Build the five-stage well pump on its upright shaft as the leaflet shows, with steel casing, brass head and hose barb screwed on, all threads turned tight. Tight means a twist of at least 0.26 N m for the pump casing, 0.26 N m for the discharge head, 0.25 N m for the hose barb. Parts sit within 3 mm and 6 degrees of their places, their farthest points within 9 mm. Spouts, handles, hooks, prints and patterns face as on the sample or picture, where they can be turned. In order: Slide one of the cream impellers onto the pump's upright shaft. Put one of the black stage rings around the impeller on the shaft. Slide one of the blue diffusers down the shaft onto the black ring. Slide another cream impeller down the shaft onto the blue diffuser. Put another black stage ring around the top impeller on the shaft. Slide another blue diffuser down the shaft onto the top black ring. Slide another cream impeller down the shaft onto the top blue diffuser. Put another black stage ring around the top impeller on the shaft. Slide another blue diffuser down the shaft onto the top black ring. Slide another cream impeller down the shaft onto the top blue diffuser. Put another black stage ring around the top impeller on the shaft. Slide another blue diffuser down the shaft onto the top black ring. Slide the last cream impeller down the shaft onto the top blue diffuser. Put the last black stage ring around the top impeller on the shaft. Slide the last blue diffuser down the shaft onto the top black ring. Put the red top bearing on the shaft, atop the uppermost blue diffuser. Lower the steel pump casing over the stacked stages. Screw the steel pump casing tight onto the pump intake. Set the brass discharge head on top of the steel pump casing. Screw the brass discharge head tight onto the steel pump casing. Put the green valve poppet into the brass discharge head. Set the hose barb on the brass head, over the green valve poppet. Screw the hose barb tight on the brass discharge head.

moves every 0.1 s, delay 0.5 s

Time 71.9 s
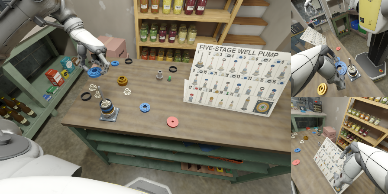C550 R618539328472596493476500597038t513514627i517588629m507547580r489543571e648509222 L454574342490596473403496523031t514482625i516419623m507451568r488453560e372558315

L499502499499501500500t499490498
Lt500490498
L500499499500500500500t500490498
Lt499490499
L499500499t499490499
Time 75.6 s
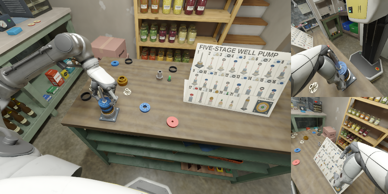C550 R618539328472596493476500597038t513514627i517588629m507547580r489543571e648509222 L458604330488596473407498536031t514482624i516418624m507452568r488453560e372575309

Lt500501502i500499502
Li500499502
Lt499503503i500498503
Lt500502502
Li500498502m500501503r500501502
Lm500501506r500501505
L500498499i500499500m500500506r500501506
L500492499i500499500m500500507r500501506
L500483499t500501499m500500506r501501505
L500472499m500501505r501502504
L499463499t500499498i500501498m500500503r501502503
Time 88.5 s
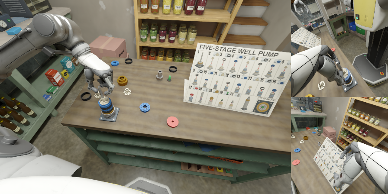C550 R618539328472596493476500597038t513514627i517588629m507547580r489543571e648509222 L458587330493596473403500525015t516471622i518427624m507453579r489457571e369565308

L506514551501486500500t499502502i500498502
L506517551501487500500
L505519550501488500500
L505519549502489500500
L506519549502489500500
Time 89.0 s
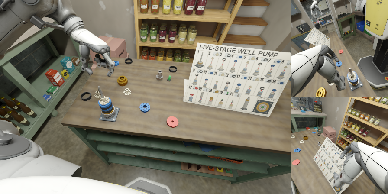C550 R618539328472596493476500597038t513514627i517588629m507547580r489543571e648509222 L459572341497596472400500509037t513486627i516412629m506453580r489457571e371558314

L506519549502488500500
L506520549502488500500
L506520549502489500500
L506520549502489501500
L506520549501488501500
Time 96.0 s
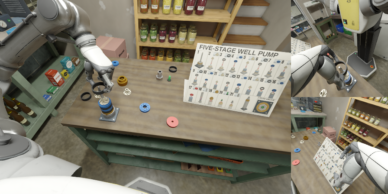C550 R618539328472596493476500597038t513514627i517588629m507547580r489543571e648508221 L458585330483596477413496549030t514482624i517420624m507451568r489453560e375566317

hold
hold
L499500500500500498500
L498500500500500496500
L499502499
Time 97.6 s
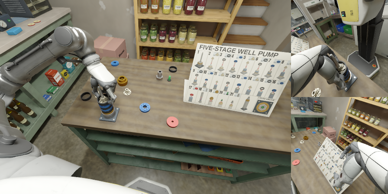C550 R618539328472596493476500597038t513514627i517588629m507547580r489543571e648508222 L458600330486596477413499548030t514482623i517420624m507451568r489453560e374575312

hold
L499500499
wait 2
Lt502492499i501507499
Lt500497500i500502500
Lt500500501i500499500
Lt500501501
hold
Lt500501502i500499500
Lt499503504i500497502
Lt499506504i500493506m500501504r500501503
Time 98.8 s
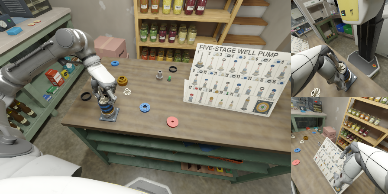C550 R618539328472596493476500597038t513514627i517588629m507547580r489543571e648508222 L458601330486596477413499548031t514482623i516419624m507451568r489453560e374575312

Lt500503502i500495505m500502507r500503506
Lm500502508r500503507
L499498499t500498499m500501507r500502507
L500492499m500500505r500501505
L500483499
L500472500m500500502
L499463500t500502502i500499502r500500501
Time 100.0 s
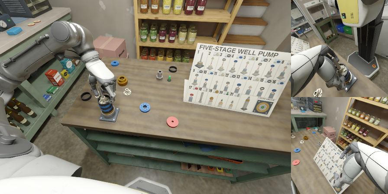C550 R618539328472596493476500597038t513514627i517588629m507547580r489543571e648508222 L458595330486596477413499548037t513486627i516412629m507453579r489457571e374572314

L496493526499483500500
L495503535500481500500
L495509541500481500500
L495514545500482499500
L494517548501482500500
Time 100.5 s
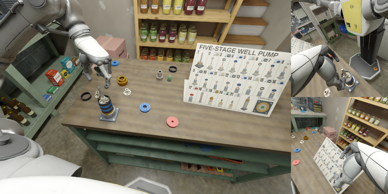C550 R618539328472596493476500597038t513514627i517588629m507547580r489543571e648508222 L458574332489597477409499542040t513488629i516410631m507453580r489457571e374560317

L494519549501482500500
L494520549502482500500
L495520549502482500500
L495520549501482500500
L495520549501483500500
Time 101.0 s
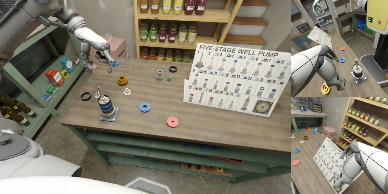C550 R618539328472596493476500597038t513514627i517588629m507547580r489543571e648508222 L456576351498596473400500510040t513488629i516410631m507453580r489457571e374560316

L495520548501483501500
L495520548502482501500
L495520549502482500500
L495520549502482500500
L495521548501482501500
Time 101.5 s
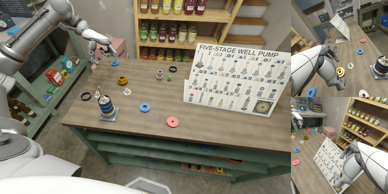C550 R618539328472596493476500597038t513514627i517588629m507547580r489543571e648508221 L454586378507596473403500476040t513488629i516410631m507453580r489457571e379566320

L495522546501482501500e522504515
L496523544502482501500
L496525540502481500500
L496527534502482500500
L497526524502484501500
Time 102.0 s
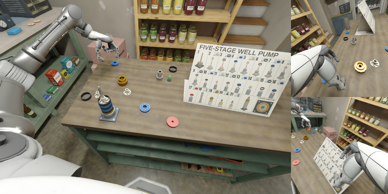C550 R618539328472596493476500597038t513514627i517588629m507547580r489543571e648508221 L451597405515596476415500447040t513488629i516410631m507453580r489457571e388570327

L499524515501486501500
L500520507501490501500
L500514502501493500500
L500508499
hold
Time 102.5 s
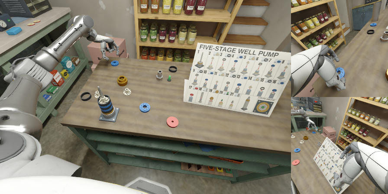C550 R618539328472596493476500597038t513514627i517588629m507547580r489543571e648508221 L449610428523596482438500422040t513488629i516411631m507453580r489457571e399573334

hold
hold
hold
L500504499501500501500
L500508499
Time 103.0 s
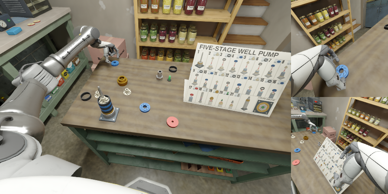C550 R618539328472596493476500597038t513514627i517588629m507547580r489543571e648508221 L448619433525596486452500412040t513488629i516411631m507453580r489457571e400578333

L500511499
L500510499t501498498i500501498
L500507499t502494494i500504495
L500504499i500504495
L500503498t501497496i500505495
L499503498t500499498i500505497
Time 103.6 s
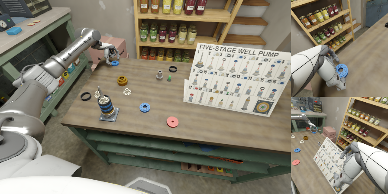C550 R618539328472596493476500597038t513514627i517588629m507547580r489543571e648508221 L449622433524596487452500413040t513488629i516411631m507453580r489457571e400579333

L499502499t500499498i500505498
Lt499501503i500501500
Lt500496504i501504500m500500498r500499498
Lt500491503i501507499m500500496r500500497
Lt500490500i501509498r500500497
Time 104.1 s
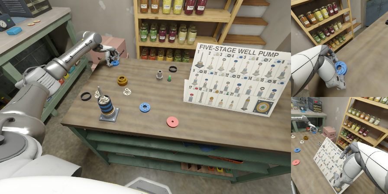C550 R618539328472596493476500597038t513514627i517588629m507547580r489543571e648508221 L449626433524596487452500413031t514482623i516416624m507453580r489457571e401581333

Lt500489498i501511497m500500497r500500497
Lt501489496m500500497r500500497
Lt501489496m500500497r500500497
L500500499t501490497m500500497r500500497
L500492499t500490498m500500497r500499497
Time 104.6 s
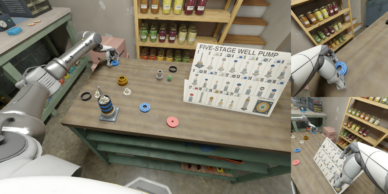C550 R618539328472596493476500597038t513514627i517588629m507547580r489543571e648508221 L448625433524596487452500413029t514482626i517419624m507453577r489456569e401581333

L500484498500502500500t500490499m500500497r500499497
L500477494500507500500t500490498m500500497r500499497
L501474488500513500500t500489498m500499497r500499498
L502472479500517500500t500489498
L503471470500519500500t500489499r500498499
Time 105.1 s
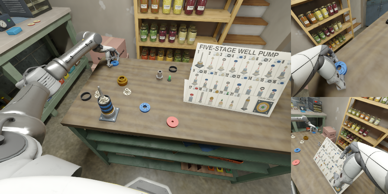C550 R618539328472596493476500597038t513514627i517588629m507547580r489543571e648508221 L449626433524596487452500413029t514481623i517419624m507453573r489456564e401581333

L503472462500519500500t500490499m500499499
L504472457500519500500t500489499e481488492
L505473453499520500500t500489498
L505475451499520500500t500489498i501510498
L505476450499519500500t500489498
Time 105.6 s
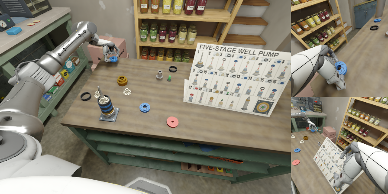C550 R618539328472596493476500597038t513514627i517588629m507547580r489543571e648508221 L449613426520596483435500424029t514481623i517419624m507452568r489455561e399576333

L505476449498519500500t500489498
L505475449498519500500t500490498
L505475449499519500500t500490498
L505475449499519500500t500490498
L505476449498519501500t500490498
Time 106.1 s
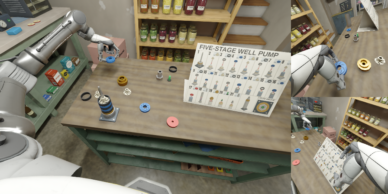C550 R618539328472596493476500597038t513514627i517588629m507547580r489543571e648508221 L451600403512597479413500451030t514481623i516419624m507451568r489453560e387571327

L505476449498519501500t500490498
L505476449498519500500t500490498
L505476449498519500500t500490498
L505477449499519500500t500490498e495487497
L505479451499519500500t500490498
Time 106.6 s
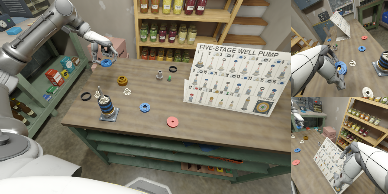C550 R618539328472596493476500597038t513514627i517588629m507547580r489543571e648508221 L454587376503597476401499484030t514481623i516419624m507451568r489453560e379566320

L505483453498519501500t500490499
L505490458498519501500t500490499
L504496464498519501500t500490499
L503503474498517500500t500490498
L502509483499514500500t500490498
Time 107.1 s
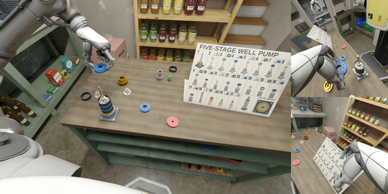C550 R618539328472596493476500597038t513514627i517588629m507547580r489543571e648508221 L456575350493597477402497519029t514481623i516419624m507451568r489453560e375559317

L501511490499510500500t500490498
L500510494499507500500t500490498
L499506497t500490498
Lt500490498
Lt500490499
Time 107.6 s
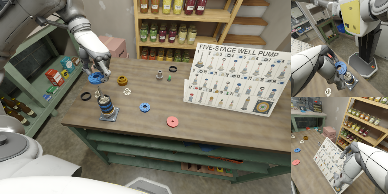C550 R618539328472596493476500597038t513514627i517588629m507547580r489543571e648508222 L458573332484597479413496550030t514481623i516419624m507451568r489453560e376558319

Lt500490499
L500500499t500490498
L500501499499500498500t500490498
L499503499498499496500t500490498
L498511499498499497500t500490498
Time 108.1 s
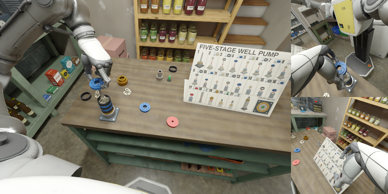C550 R618539328472596493476500597038t513514627i517588629m507547580r489543571e648508222 L458576330482596480418497557029t514481623i516419624m507451568r489453560e378561320

L499521499t500490498
L500528499t500490499
L500530499t500490499
L499525499t500490499
L499516499t500490498
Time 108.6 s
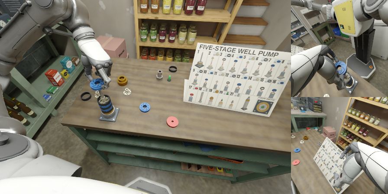C550 R618539328472596493476500597038t513514627i517588629m507547580r489543571e648508222 L458578330486596478417501556029t514481623i516419624m507451568r489453560e377562319

L499508499t500490498
Lt500489498
L500499499t500490498
Lt500490498
Lt500490498
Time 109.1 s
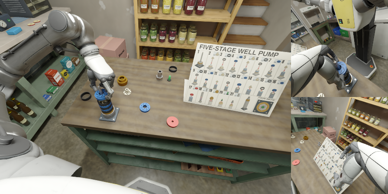C550 R618539328472596493476500597038t513514627i517588629m507547580r489543571e648508222 L458592330486596477417501556030t514481623i516419624m507451568r489453560e376570316

Lt500490499
Lt500490499
L499500499t500490498
L499501499501501499500t500490498
L499503499t500490498
L500504499t500490498
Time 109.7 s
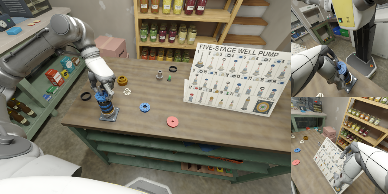C550 R618539328472596493476500597038t513514627i517588629m507547580r489543571e648508222 L458593330486596477417501556029t514481623i516419624m507451568r489453560e375571316

L500504499t500490498
L500504499t500490499
L499505499t500490499
L499505499t500490499
L499504499t500490498
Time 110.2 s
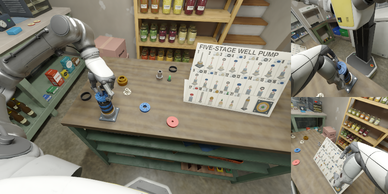C550 R618539328472596493476500597038t513514627i517588629m507547580r489543571e648508222 L458594330487597478418501557029t514481623i516419624m507451568r489453560e375571315

L500503499t500489498
Lt500489498
L500499499t500490499
Lt500490499
Lt500490498
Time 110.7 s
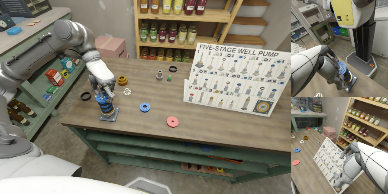C550 R618539328472596493476500597038t513514627i517588629m507547580r489543571e648508222 L458597330487597478418501557030t514481623i516419624m507451568r489453560e375573314

L499500499t500489498
Lt500489498
Lt500490499
Lt499490499i501509498
Lt500495499i501505499
Lt500500499i500500501
Lt500501501i500499500
hold
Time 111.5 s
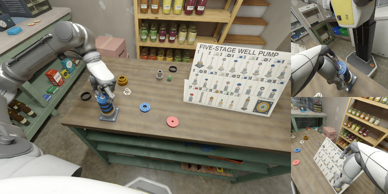C550 R618539328472596493476500597038t513514627i517588629m507547580r489543571e648508222 L458597330487597478418501557030t514481623i516419624m507451568r489453560e375573314

Lt500500502i500499499
Lt500501502i500499500
Lt499505506i500494505m500500501r500501501
Lt499505505i500494506m500501506r500502505
Lt499503502i500496504m500502508r500503507
Lt500499499i500500501m500502508r500503507
L499495499m500500506r500501506
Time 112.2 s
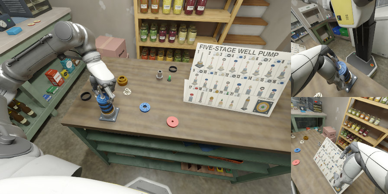C550 R618539328472596493476500597038t513514627i517588629m507547580r489543571e648508222 L458597330487597478418501557033t514483624i516417624m507451568r489453560e375573314

L500487499m500500504
L500477499
L500469499m500500502r500500501
L500462499t501497496i500504496r500500501
L499459499499499500500t501494494i500507494
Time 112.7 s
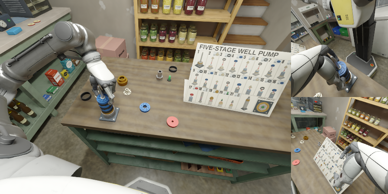C550 R618539328472596493476500597038t513514627i517588629m507547580r489543571e648508222 L458597330487597478418501557038t513486629i516411629m507454576r489457568e375573314

L503469508500497500500t502491495i501509495
L510485521500494500500t501494499i500499500
L515505530500493500500t499500502i500502499m500500499r500500499
L516522533501494500500t499506502i500503499m499500500r500501500
L516532534501494500500t500502499i500503499r500500501
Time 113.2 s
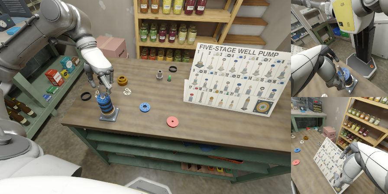C550 R618539328472596493476500597038t513514627i517588629m507547580r489543571e648508222 L458582330487597478418501557034t514484626i516415627m507453580r489457571e376566317

L516535533502494499500t501498498i501504500r500500501
L516536532502494499500t501496498i500503500
L516536532502495500500t500496499
L516537531502495500500i500501500
L514539527503495500500t501496500
